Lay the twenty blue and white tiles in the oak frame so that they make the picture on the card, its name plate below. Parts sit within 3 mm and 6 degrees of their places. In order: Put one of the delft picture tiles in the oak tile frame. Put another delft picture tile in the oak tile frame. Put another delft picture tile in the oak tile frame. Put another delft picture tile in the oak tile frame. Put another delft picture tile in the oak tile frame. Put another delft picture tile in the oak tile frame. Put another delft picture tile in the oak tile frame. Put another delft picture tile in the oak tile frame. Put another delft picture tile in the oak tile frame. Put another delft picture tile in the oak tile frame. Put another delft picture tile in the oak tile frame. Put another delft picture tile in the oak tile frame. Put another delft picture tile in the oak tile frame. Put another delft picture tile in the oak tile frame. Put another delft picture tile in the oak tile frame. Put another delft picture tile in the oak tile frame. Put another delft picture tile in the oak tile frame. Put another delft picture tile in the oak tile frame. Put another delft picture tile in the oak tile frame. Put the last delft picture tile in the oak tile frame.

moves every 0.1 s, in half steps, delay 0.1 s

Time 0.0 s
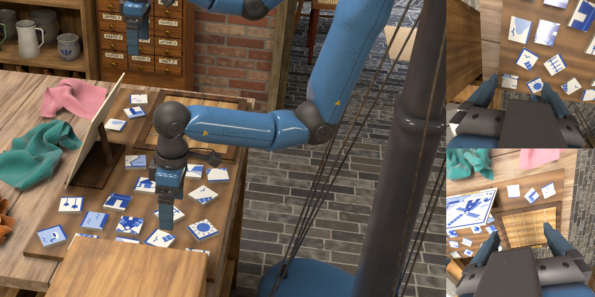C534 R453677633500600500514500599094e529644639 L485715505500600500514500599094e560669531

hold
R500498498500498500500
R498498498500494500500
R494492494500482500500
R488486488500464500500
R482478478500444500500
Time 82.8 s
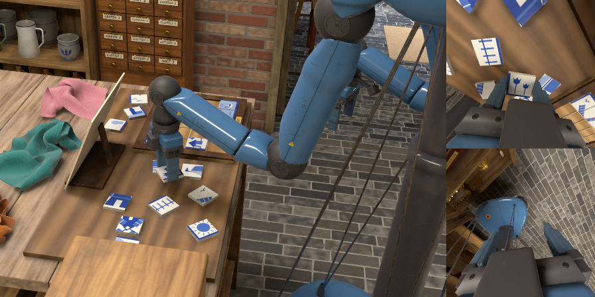C534 R600732638500600500557500582094e660686587 L483731569503600501462500592054e549695534

L576500604500544502500
L576500604502544502500
L572500600502542500500
L566500593500540500500
L554502577500532502500
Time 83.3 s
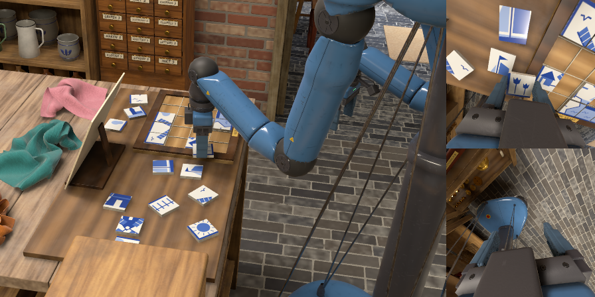C534 R600732638500600500557500582094e660686587 L502731595501600499501501600054e553696539

L541504559502524502500
L525506535502514500500
L510506518
L504504506
L502504502
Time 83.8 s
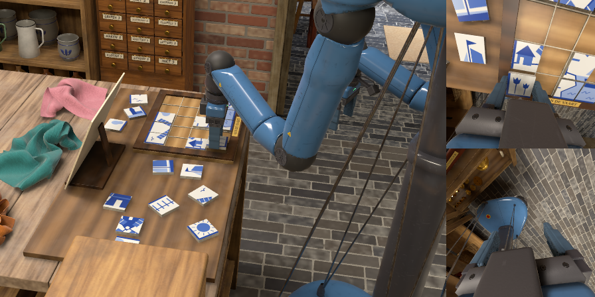C534 R600732638500600500557500582094e660686586 L508733604500600500513500599054e554695542

L500502502500502500500
hold
hold
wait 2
L500506500
L500512500
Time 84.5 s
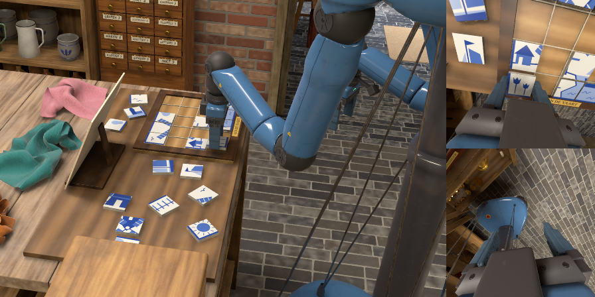C534 R600732638500600500557500582094e660686586 L508733604500600500514500599054e554695542

L502514500
L502510500
L500506498
L500504498500500500512
L500502500
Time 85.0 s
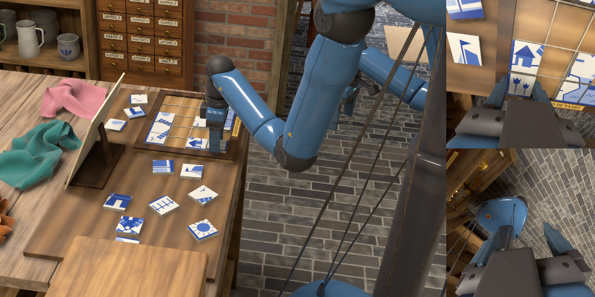C534 R600732638500600500557500582094e660686586 L508736604500600500514500599054e554695541

hold
hold
hold
hold
L500498500
L500494500
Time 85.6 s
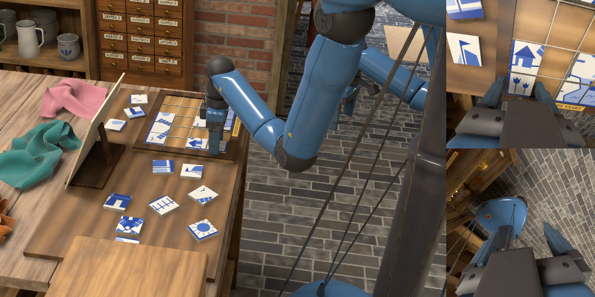C534 R600732638500600500557500582094e660686586 L508736604500600500514500599066e554695541

L500490500
L500486500
L500486500
L500490500
L500494500
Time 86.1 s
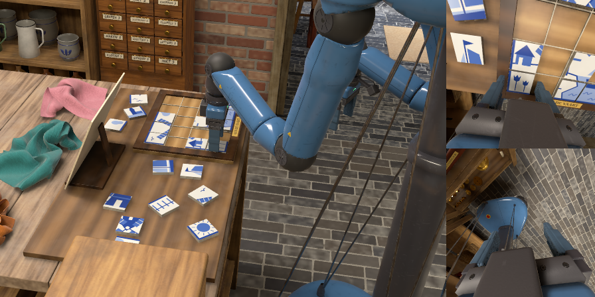C534 R600732638500600500557500582094e660686586 L508733604500600500514500599066e554695542

L500496500
hold
hold
B501499500
B503493500
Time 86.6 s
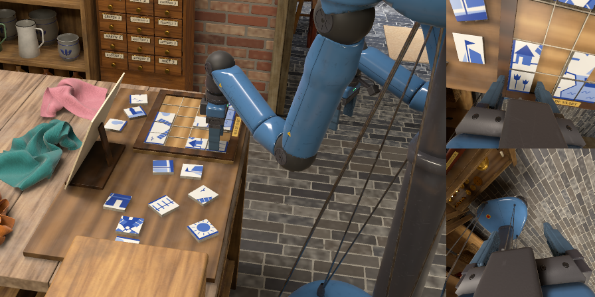C534 R600732638500600500557500582094e660686587 L508733604500600500514500599066e554695542

B508484500
B514472500
B520461500
B524453500
B527448500
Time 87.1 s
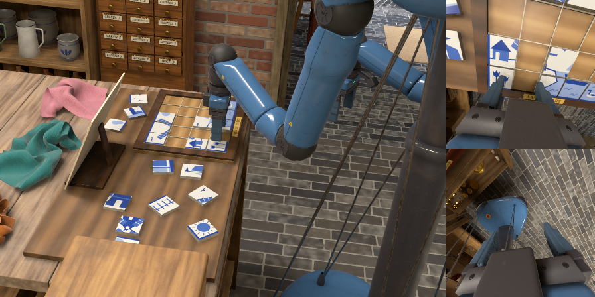C534 R602732656500600500557500582094e662686605 L511733622500600500514500599066e556695560

B528445500
B528444500
B527446500
B525451500
B522458501
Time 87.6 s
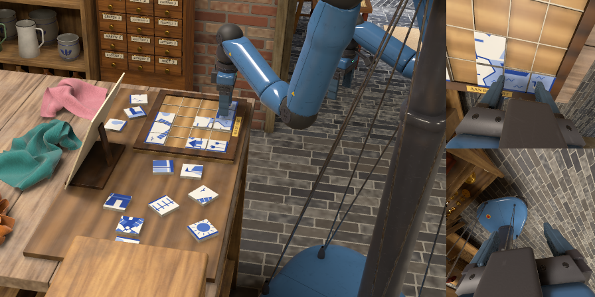C534 R607732690500600500557500582094e667686638 L516733656500600500514500599066e561695594

B517467500
B511478500
B505489500
hold
hold
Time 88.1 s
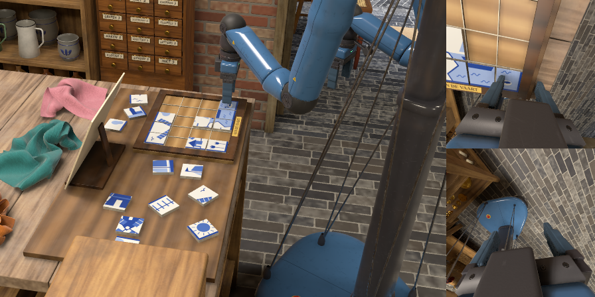C534 R608733703500600500557500582094e668686650 L517733669500600499514501599066e562695606

hold
hold
hold
hold
hold
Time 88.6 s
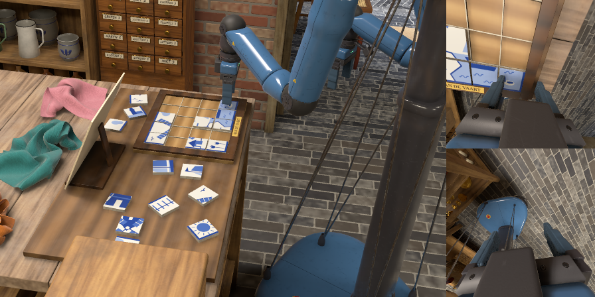C534 R608732702500600500557500582094e668686650 L517733668500600500514500599066e562695605

hold
hold
L500498498
L500494496
L500490490500498500500
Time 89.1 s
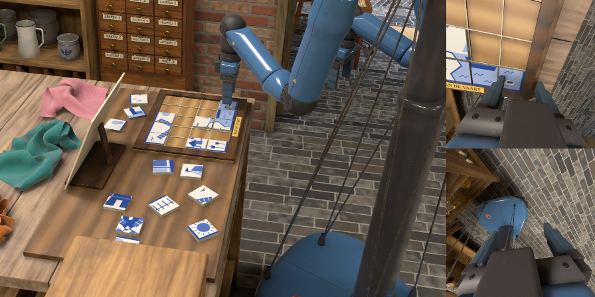C534 R608732701500600500557500582094e668686650 L517732667500600500514500599066e563695605

L497492470500496500500
L495496446500492500500
L492498418500488500500
L490500398500486500500
L489500384500484500500
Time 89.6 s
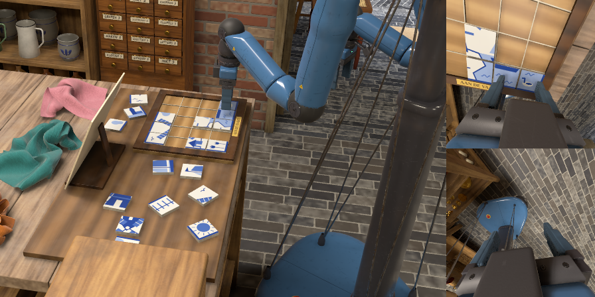C534 R608732701500600500557500582094e668686650 L515731650500600501505499600066e568697595

L489500378498482500500
L489500376498482500500
L487500376498484500500
L487500376498484500500
L487500376498482500500
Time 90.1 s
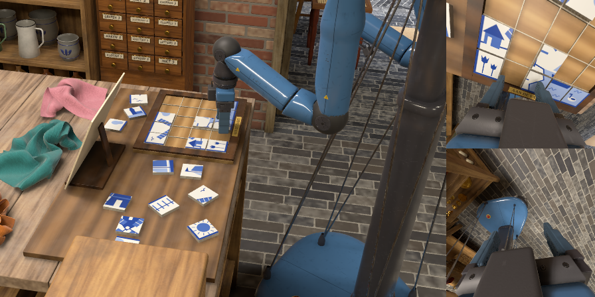C534 R608732701500600500557500582094e668686650 L512731617500600501489499599066e582697586

L487500376498482500500
L487500376498482502500
L487502374498482502500
L487500374498482500500
L487500374496482500500
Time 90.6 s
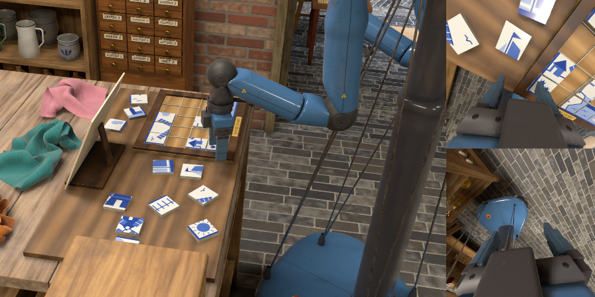C534 R608732701500600500557500582094e668686650 L509731583500600501472499596066e585697591

L485500374496482500500
L485500374498484500500
L487500374498484500500
L487500374498482498500
L487500374498482498500
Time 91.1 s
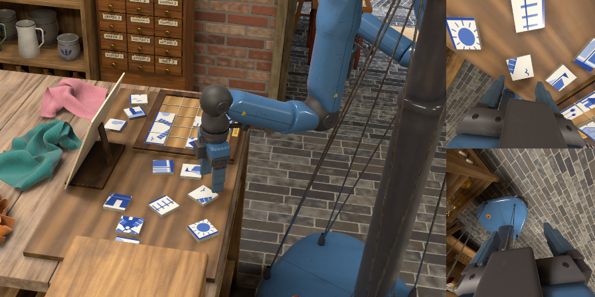C534 R608732701500600500557500582094e668686650 L506731549500600501457499590066e571697588

L487508378498484500500
L488518388498484500500
L490516410498486500500
L491510432498490500500
L493504458
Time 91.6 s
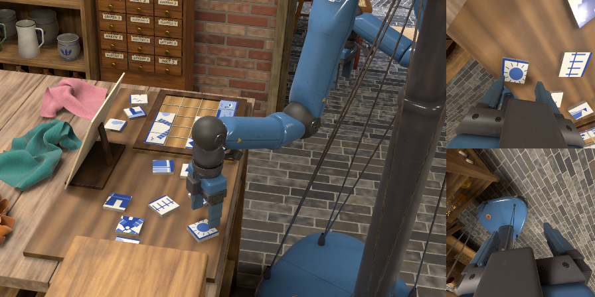C534 R608732701500600500557500582094e668686650 L503735523500600501445499584066e559695576

L498500480498498500500
hold
hold
L498500500
hold
hold
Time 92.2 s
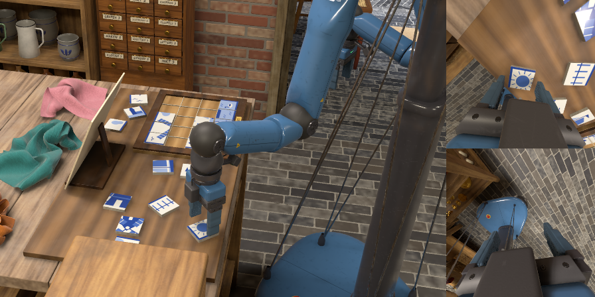C534 R608732701500600500557500582094e668686650 L502735520500600500445500583066e558694574

hold
L498510500
L498520500
L498520500
L500516500
L500510500
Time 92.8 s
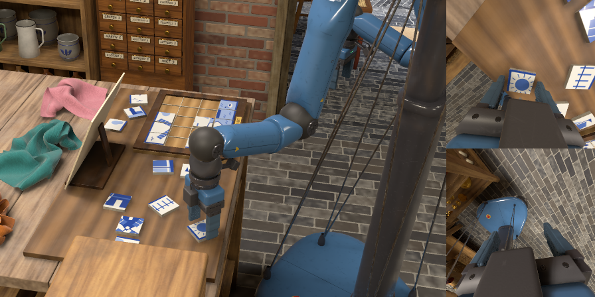C534 R608732701500600500557500582094e668686650 L502738520500600500445500583066e558695575

L500506500500500500478
hold
hold
hold
hold
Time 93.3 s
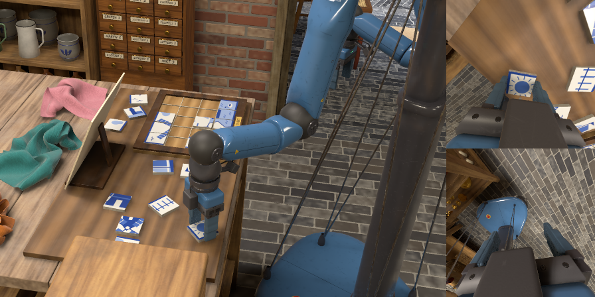C534 R608732701500600500557500582094e668686650 L502740520500600500445500583054e558695575

hold
L500496500
L500484500
L500470500
L500464504500502500500
L498466512500506500500
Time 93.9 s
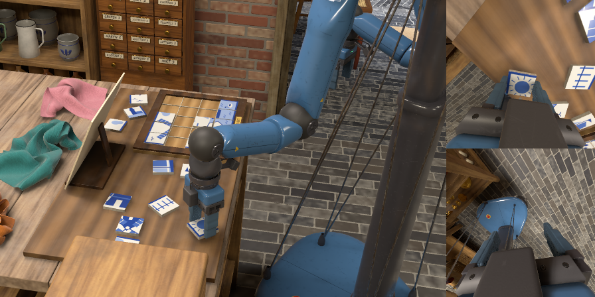C534 R608732701500600500557500582094e668686650 L502736520500600500445500583054e558694575

L495476530500514500500
L489486552500522500500
L484494580500536500500
L480498604500546500500
L479500616502550500500
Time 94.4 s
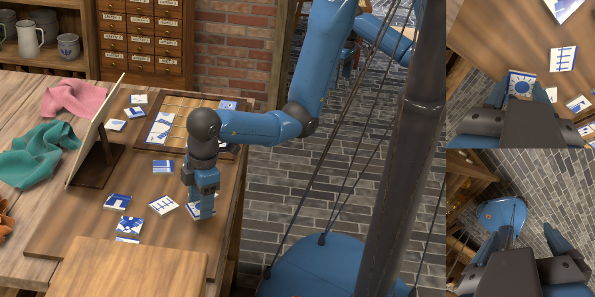C534 R608732701500600500557500582094e668686650 L500731531500600500461500592054e560695579

L479500620502554500500
L477500623502556500500
L477500625502554500500
L477500625502554500500
L475500623502556500500
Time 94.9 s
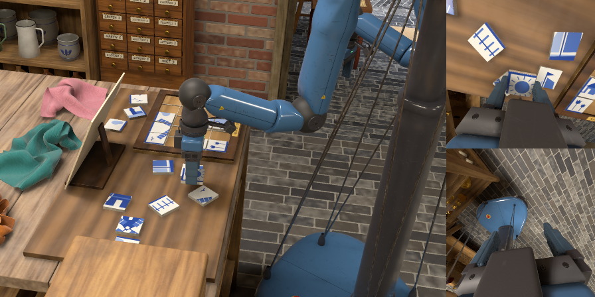C534 R608732701500600500557500582094e668686650 L493731568500600499515501599054e566697588

L475500625502556500500
L475500625502554500500
L475500625502554502500
L475500625502556500500
L475500625502556500500
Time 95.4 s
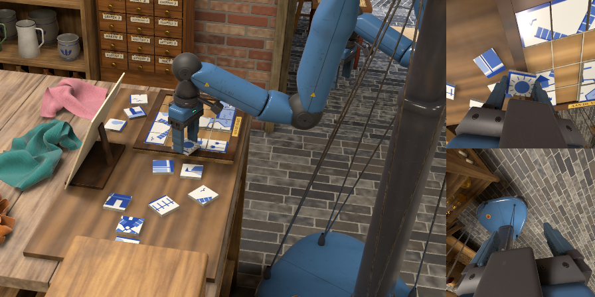C534 R608732701500600500557500582094e668686650 L487731598500600499558500581054e563697591

L475498625502556500500
L475498625502556500500
L475498625502556500500
L475500625500554500500
L475500625500554502500
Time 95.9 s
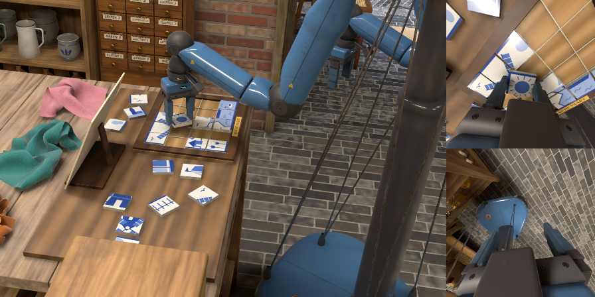C534 R608732701500600500557500582094e668686650 L480731635500600499594500535054e548692603

L475498621502552502500
L476498611502550500500
L480500590502540500500
L485502566502530500500
L491504538502518500500
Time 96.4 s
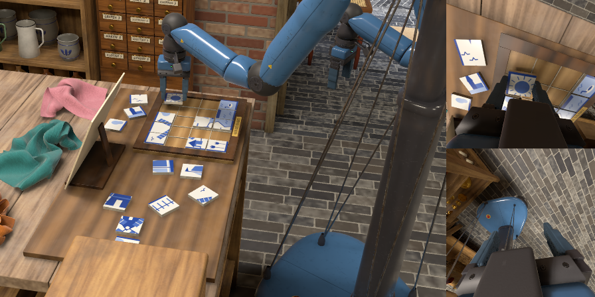C534 R608732702500600500557500582094e668686650 L475732664500600499600500492054e537685618

L494504518
L498504506500502500500
L500504502
L500502500
hold
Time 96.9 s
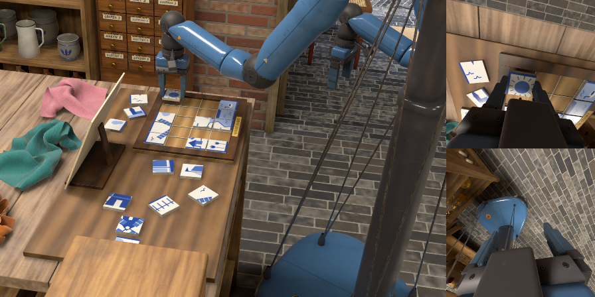C534 R608732701500600500557500582094e668686650 L474733668500600500599500486054e536684619

hold
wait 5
L502500498
hold
hold
L500498500
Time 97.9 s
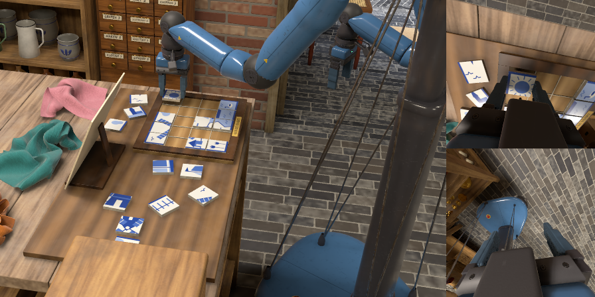C534 R608732701500600500557500582094e668686650 L474733668500600500599500487054e536684619

L500500500
L500506502
L502512502
L502512502
L502510500
L500506500
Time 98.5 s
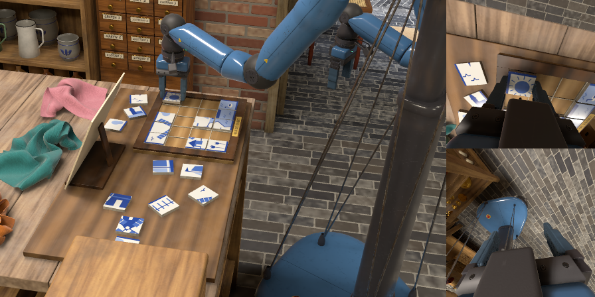C534 R608732701500600500557500582094e668686650 L474736668500600500599500487054e537684619

L500502500500500500511
L500500500
hold
hold
L500498500
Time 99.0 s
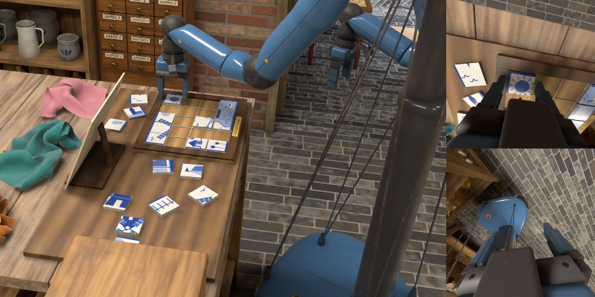C534 R608732701500600500557500582094e668686650 L474736668500600500599500487065e537684619

L500490500
L500482498
L498480498500498500500
L492482494500494500500
L478486484500486500500
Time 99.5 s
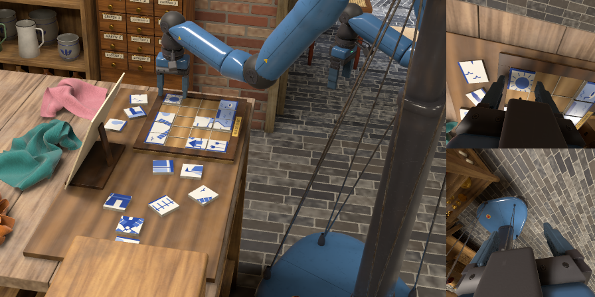C534 R608732701500600500557500582094e668686650 L473732667500600500599500489065e536684619

L461492475500478500500
L443498463500466500500
L429502454500456502500
L423510450500452502500
L425514452500454500500
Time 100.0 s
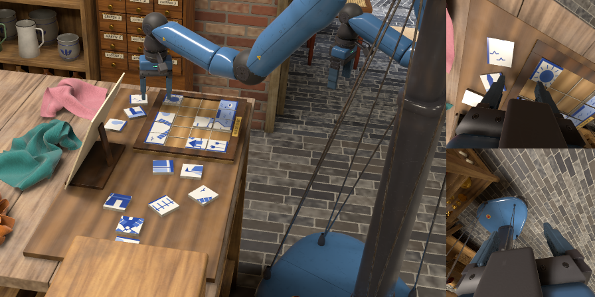C534 R608732701500600500557500582094e668686650 L458732657500600500597500522065e527679617

L439512459500462500500
L455508469500472502500
L474504483500484502500
L488502492500492500500
L496500498
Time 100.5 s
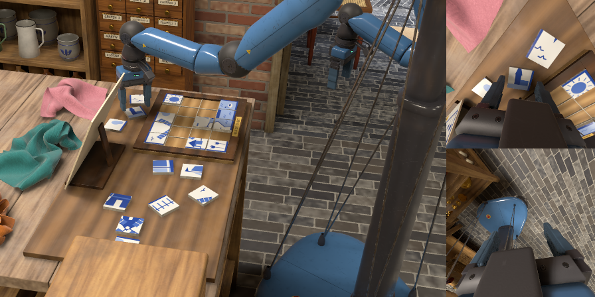C534 R608732701500600500557500582094e668686650 L447735650500600500590500544065e519674616

hold
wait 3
L502510500
L502520500
L502522500
L500516500
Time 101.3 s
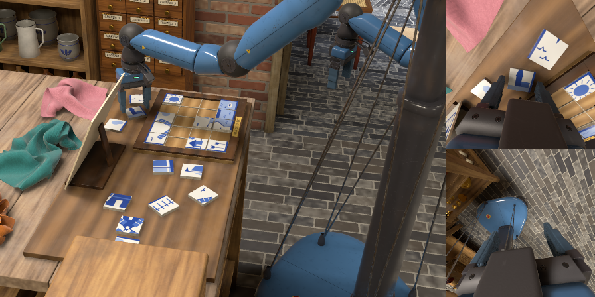C534 R608732701500600500557500582094e668686650 L447738650500600500590500544065e519674616

L500510500
L500504500500500500479
hold
hold
L500500500
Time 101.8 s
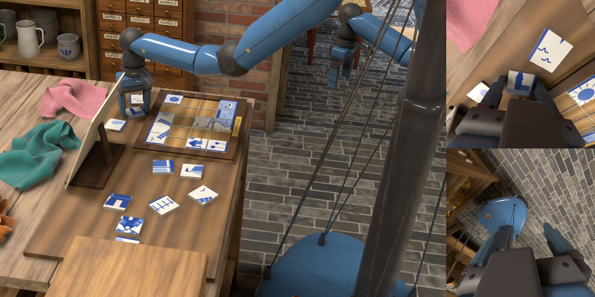C534 R608732701500600500557500582094e668686650 L447740650500600500590500544065e519674616

hold
hold
L500498500
L500486500
L502470500
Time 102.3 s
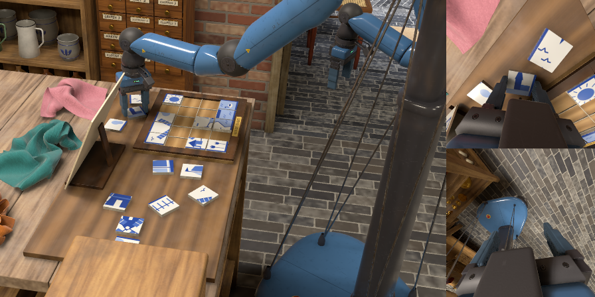C534 R608732701500600500557500582094e668686650 L447739650500600500590500544054e519674616

L506464502500498500500
L512466504500494500500
L532476507500484500500
L556486515500472500500
L587494522500458500500
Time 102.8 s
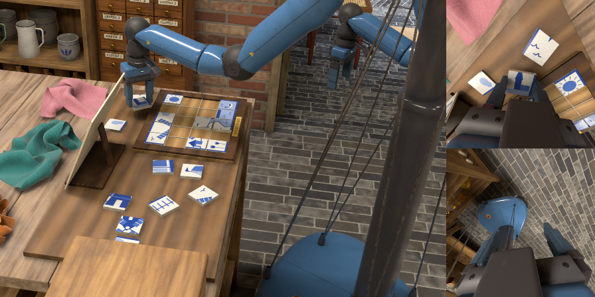C534 R608732701500600500557500582094e668686650 L454731652500600500583500555054e525679615

L609498528500446500500
L625500529500440500500
L629500531500436498500
L627500531500438498500
L617502529500442498500
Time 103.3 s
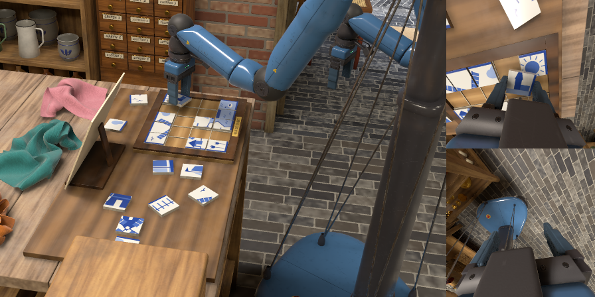C534 R608732701500600500557500582094e668686650 L486731660499600500542501591054e547691611

L595504524502452498500
L570506516502464498500
L542506509500478500500
L518506506500490500500
L506506504
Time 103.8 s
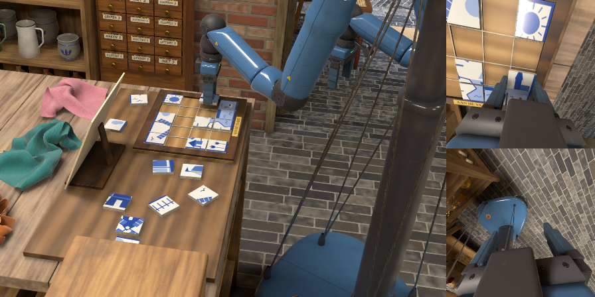C534 R608732701500600500557500582094e668686650 L503732664499600500514500599054e557694608

L502506500
L500502500
hold
hold
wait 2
L500506500
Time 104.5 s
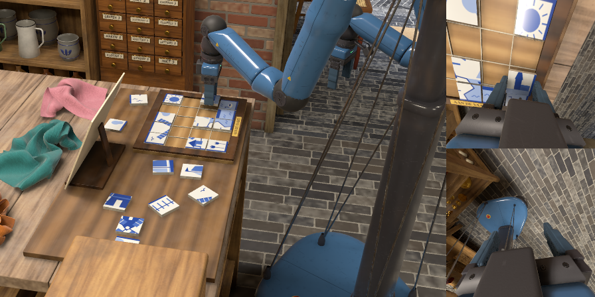C534 R608732701500600500557500582094e668686650 L503733664500600500514500599054e557694608

L500512500
L500514500
L500512500
hold
L500502500500500500512
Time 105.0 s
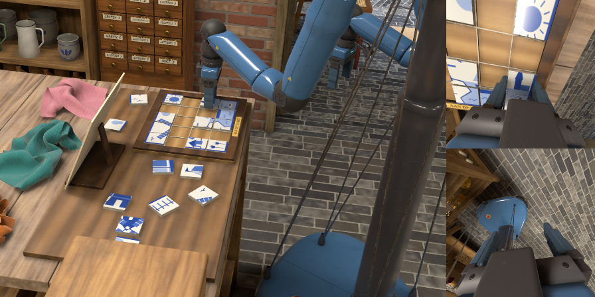C534 R608732701500600500557500582094e668686650 L503736664500600500514500599054e557694607

hold
hold
hold
hold
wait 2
L500492500
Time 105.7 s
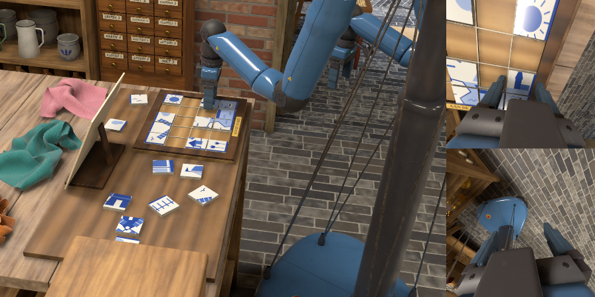C534 R608732701500600500557500582094e668686650 L503736664500600500514500599066e557694607

L500482500
L500478496
L496482490
L487488472
L479492450
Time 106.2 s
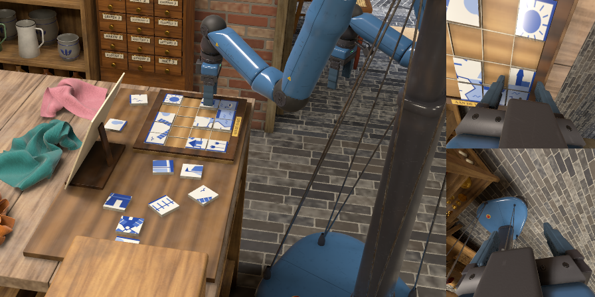C534 R608732701500600500557500582094e668686650 L502732662500600500514500599066e557694607

L470496427
L462500407500502500500
L456500395
L454500389498502500500
L452500387498502500500
